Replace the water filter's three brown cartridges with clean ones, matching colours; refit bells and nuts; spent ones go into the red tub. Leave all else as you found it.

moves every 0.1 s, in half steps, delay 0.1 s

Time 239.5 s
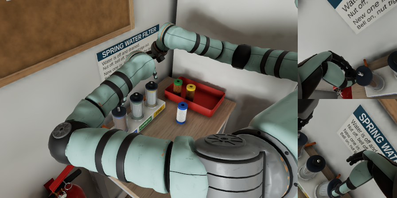C539 R497610422500600500412500548076t512495605i518584605m503584605e589588415 L472616383500600500595500470021t512478604i518444605m504444605e460583310

R486502476500496500500 L507500442500534500500e489526429
R470510457500494500500 L507506442500534500500
R458514443502494501500 L505524441498534499500
R451518429502492501500 L507542442498534499500e510548412
R449522425500490500500 L507562442500534500500e521558407
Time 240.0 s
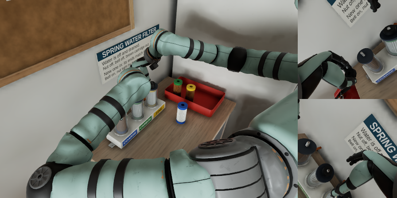C539 R487614410500600501410500543076t512495605i518584605m503584605e580588409 L473622367501600500580500441021t512478604i518444605m504444605e459592287

R447520424499490502500 L507578442500534500500
R448520427499490502500 L508586443499534502500
R451520429500492503500e455486447 L509586446499532502500
R460518441500492503500e463478456 L509586446500532500500
R472514458e473476466 L508584448500532500500
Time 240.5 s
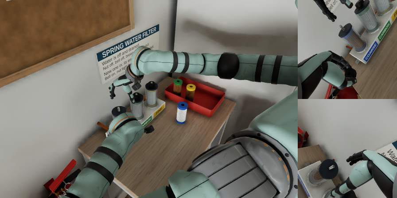C539 R473620391500600500406500535076t512495605i518584605m503584605e568585395 L474646352500600500558500418021t512478604i518444605m504444605e466599261

R487506477e485486481 L507570455500528500500
R499500494500498500500 L507552465501520498500
L506526482501512498500
L504506495500504500500
R503496500
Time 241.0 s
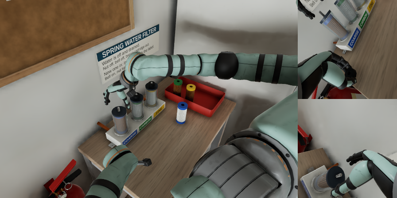C539 R471621388500600500406500534076t512495605i518584605m503584605e566583393 L475658344500600500543500410021t512478604i518444605m504444605e470598252

hold
hold
hold
L502496501
hold
L502496501
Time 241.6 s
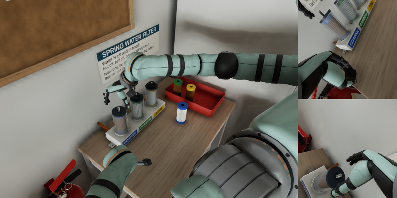C539 R470621388500600500406500534076t512495605i518584605m503584605e566583393 L474658344500600500544500410021t512478604i518444605m504444605e470599252

hold
hold
hold
R504536498t500505500i500495500m500495500e500504500
R504572498499502502500t500511500i500489500m500489500e500506500
R503564500t500511500i500489500m500488500e498502496
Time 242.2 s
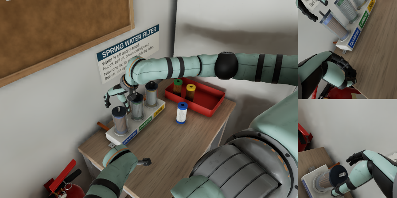C539 R470632387500600500406500535061t512502605i518576606m503576605e566584393 L474658344500600500544500410021t512478604i518444605m504444605e470599252

R504538501t500510500i500489500m500489500e496498495
R504520501t500498500i500496500m500495500e496498495
R503508500t500499500i500501500m500499500e496496495
Rt500511500i499495500m500497500
Rt501522498i499488499m500493499
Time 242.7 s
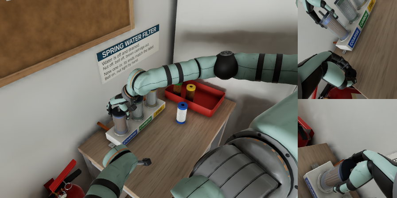C539 R470636388500600500406500535053t513505605i518570606m503570606e566583393 L474658344500600500544500410021t512478604i518444605m504444605e470599252

Rt502529496i499482498m500490498
R504492501
R503466500t501528495i500482497m501489498e498470503
R503436500e495442509
R506410499e497436510
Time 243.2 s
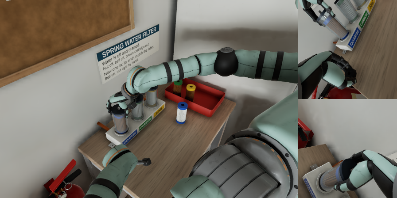C539 R470630388499600500406500535050t513506605i518569606m503570605e565577394 L474658344500600500544500410021t512478604i518444605m504444605e470599252

R504394498i499483497
R504390498
R507396498 Lt504477492m500508497
R526416492
R547440485
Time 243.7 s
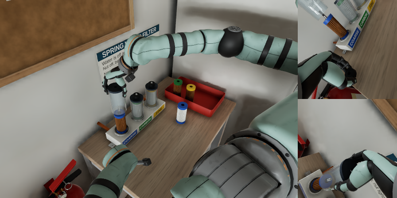C539 R474602386499600500406499535050t513506605i518569606m503570605e567562397 L474658344500600500544500410021t513478604i518444605m503444605e470599252

R567478479 L504496501
R580516476
R567556479
R548584484
R537596488
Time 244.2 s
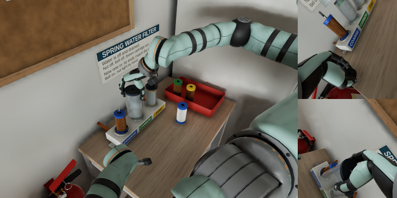C539 R489612381499600500406499535050t513506605i518569606m503570605e577564409 L475658345500600500544500410021t513478604i518444605m503445605e470599252

R534598488
R534600488
R531596489
R523586493
R515572497
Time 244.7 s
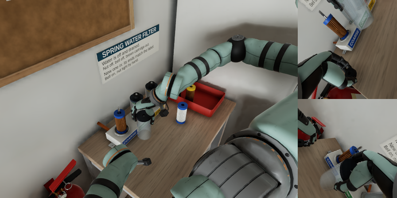C539 R496641379500600500406500535050t513506605i518569606m503570605e580580411 L475658344500600500544500410021t513478604i518444605m503445605e470599252

R508548496
R505526496 Lt502477492i500516495m500507497
R503508500
hold
hold
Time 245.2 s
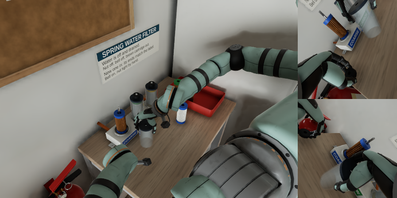C539 R497646378500600500406500535050t513506605i518569605m503570605e581585410 L475658344500600500544500410021t512478604i519444605m503445604e470599252

hold
R503498500502498501500t501515499i499491499m500495499
R503498500502496501500t500501500i500500501m500499500
R503498500500498500500t500499500i500501500m500501500
R503498500500502500500t500499500i500501500m500502500
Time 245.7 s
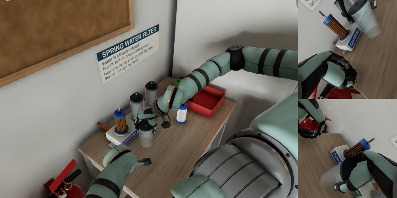C539 R497646378499600500406499533054t513504605i518570606m503571605e581585410 L474658344500600500544500410020t512477604i519444605m503446604e470599252

Rt500498500i500502500m500502500
R503498500500502500500t500498500i500502500m500503500 Lt503478492m501505498
Rt500492500i500509500m500509500
R503492500t500494500
R503470500t500497500
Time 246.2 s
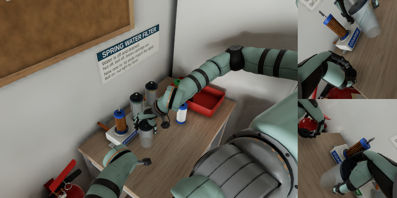C539 R497646379500600500406500535070t513497605i518579606m503580606e581585410 L474658344500600500544500410021t512477604i520444605m503445604e470599252

R503446500
R499426502t500501500 Lt504477492
R490414503i499500500
R477414507
R459422514
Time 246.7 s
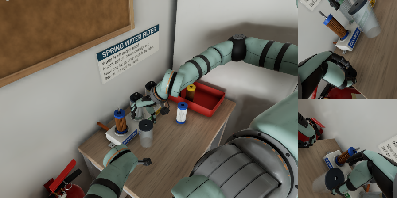C539 R494627380499600500406499535070t513498605i518580606m503581605e579574411 L475658344500600500544500410021t512477604i520444605m503445604e470599252

R441442520
R429464523
R425482525
R432498523
R452518516
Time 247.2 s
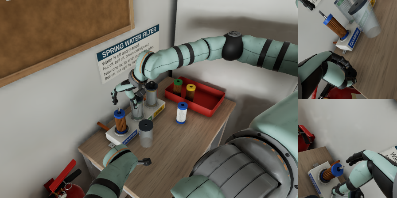C539 R475619386501600499406501535070t513498605i517580606m503581605e568571399 L474658344500600500544500410021t512477604i520444605m503445604e470599252

R473530509
R489520507
R500506503 Lt504477492i497517494
hold
hold
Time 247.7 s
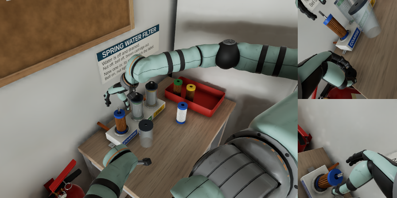C539 R471624388500600500406500535070t513498605i517580606m503581605e566575395 L475658345500600500544500410021t513477604i518443605m503445604e470599252

R502536497t500502500i500499500m500497500e496514489
R502570497t500508500i500494500m500492500e492522484
R503562500t500511500i500490500m500488500e492514484
R503540500t500511500i500490500m500488500e493506487
R504520498t500511500i500491500m500488500e495504491
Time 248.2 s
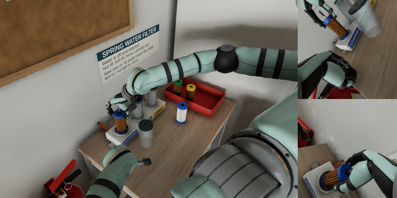C539 R470637387500600500406500535050t513508605i517571606m503569605e565577392 L474658344500600500544500410021t513478604i517443605m503445604e470599252

R506508499t500509500i500491500m500495500
Rt500503500i500496500m500496500
Rt500502499i500497499m500497499
R503498500t501512498i500492498m500493498
R503492500t501523495i500486497m500491498
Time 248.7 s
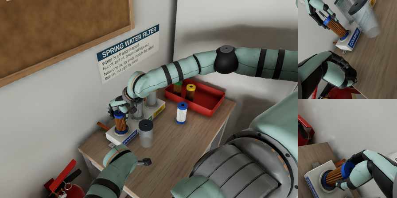C539 R470638387500600500406500535038t513513604i517563605m503564605e564578392 L474658344500600500544500410021t513478604i517443605m503445604e470599252

R503466500t502527493i500485496m501490497
R504436498t500518496i500490498m501493498
R504412498i499491498 Lt502477492
R506398499
R504392498t501520496i499489498m500492498
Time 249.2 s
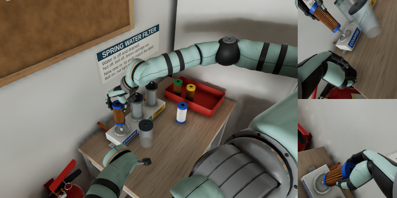C539 R470621387499600500406499535037t513514604i518563605m504564605e565568395 L474658344500600500544500410021t513478604i517443605m503445604e470599252

R504394501t501522495i499487498m500491498e500444497
R513406510500502500500t502525494i500486497m500490497e509444505
R526422522500506500500
R543454543498512499500t501524494
R559484561498518499500t501522495i499487497
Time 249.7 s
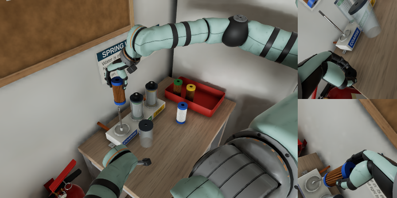C539 R475599392499600500408499539036t513514604i518562605m503563605e570555400 L474658344500600500544500410021t513478604i517443605m503445604e470599252

R569500574500522500500t501521495i499488497m501491497e552498560 Lt501477492
R574502577500522500500t501520496i499489498m501492498
R575504576500524497500t501519496i499490498
R575504576500524497500t500518496
R572504576501524498500i499491498m500493498
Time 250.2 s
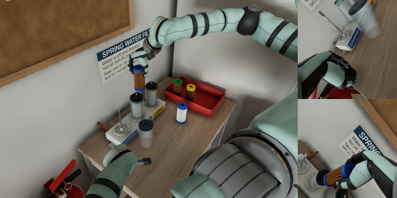C539 R495600413499600500419499558036t513514604i518563605m504563605e588553416 L475658345500600500544500410021t512477604i517443605m503445604e470599252

R573506576501524498500
R574506577498522499500i500490498m500492498
R574508577498522499500t501521495i500488497
R573514576501524498500t501522495i500487497m501491498
R567518570501522498500
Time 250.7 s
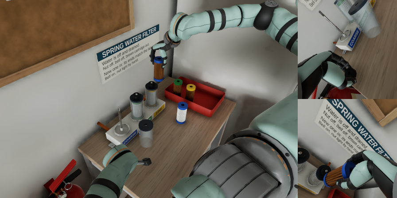C539 R514603434500600500433499574036t513514604i518562605m503564605e605553424 L475658345500600500544500410021t512477604i517443605m503445604e470599252

R542512540500512500500
R516502512500504500500
hold
hold
hold
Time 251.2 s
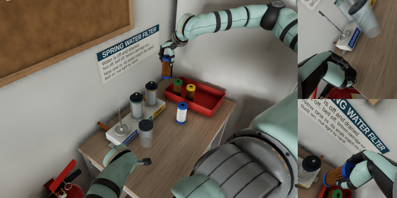C539 R519605439500600500438500578036t513514604i518562605m504564605e609554426 L474658344500600500544500410021t512477604i517443605m503445604e470598252

Rt501521495i499489497
Re498520503
R501496498e497556508
Re497586508
Rt501522495i499488498e492600501
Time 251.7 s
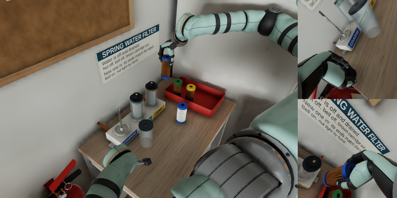C539 R519605439500600500437500578036t513514604i518563605m504564605e609564427 L475658344500600500544500410021t512477604i517443605m503445604e470598252

Re485602493
Re478602483
Re469602471
Re461598459
Re454592449
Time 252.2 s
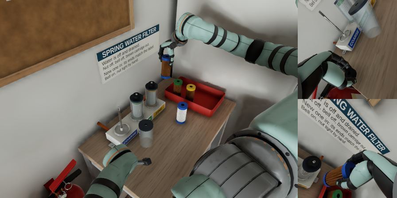C539 R519605439500600500437500578036t513514604i518563605m504564605e602592421 L474658345500600500544500410021t512477604i517443605m503445604e470598252

Rt501520495m500491497e448582440
R503498500e443570430
Re440556424
Re440542421
Re455524440
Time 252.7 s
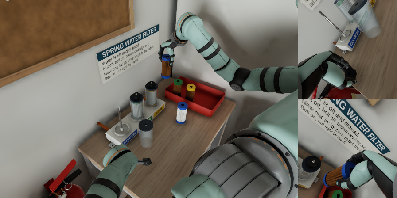C539 R519605440499600499437500578036t513514604i518563605m503563605e587609403 L474658344500600500544500410021t512477604i517443605m503445604e470598252

R502498497t501522495 Lm500505499
hold
hold
R532512530501510498500e532506527
R559526561501518498500e568506555
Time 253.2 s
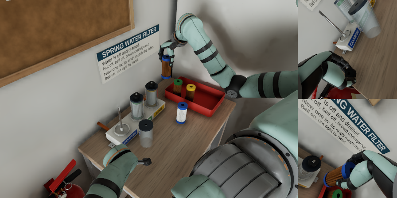C539 R522607442501600500440500580036t513514604i518563605m503563605e587611402 L474658344500600500544500410021t511477604i517443605m502444605e470599252

R571532572500520500500e577506554
R571532572499522502500e566510536
R567532570499522502500t501521495
R564536565500520500500 Lt504479493
R554550552502516501500
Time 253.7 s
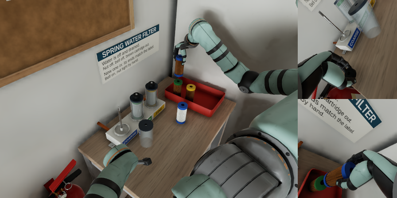C539 R540617461500600500457500590036t513514604i518563605m503563605e604614411 L475658345500600500544500410021t511477604i517443605m502444605e470598252

R539566538502512501500
R523584523
R511594509500502500500
R504586501500502500500
R502570497
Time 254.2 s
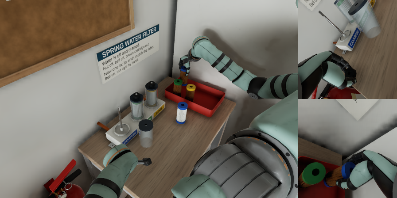C539 R545640467500600500463500593036t513514604i518563605m503563605e614621409 L475658345500600500544500410021t512477604i517443605m503445605e470598252

R502546497
R501524498
R501510498
hold
hold
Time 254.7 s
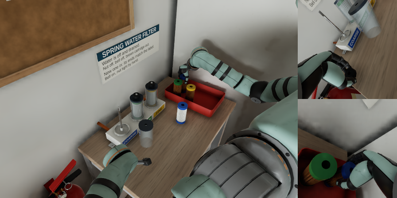C539 R545648467500600500463500593036t513514604i518563605m503563605e615623407 L475658344500600500544500410021t512477604i517443605m503445605e470598252

R503496500500498500500t500516497i500491498m501493498
R503496500500496500500t500505500i500497500m500498500 Lt502479493i500517494
Rt500499500i500501500m500501500
R503496500500502500500t500499500m500501500
Rt500499500i500502500m500502500
